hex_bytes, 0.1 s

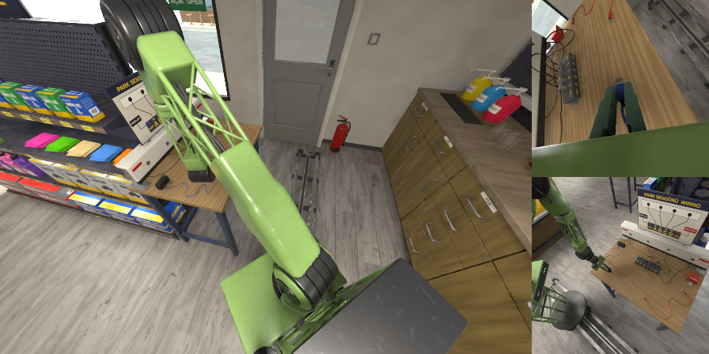R -251 707 690, 7 63 77, 87 34 -36, 14. Base. Camera 1652, 0 76 65, 100 0 0

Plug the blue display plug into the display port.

82F76F7CD7E97C38EBFFF800800800
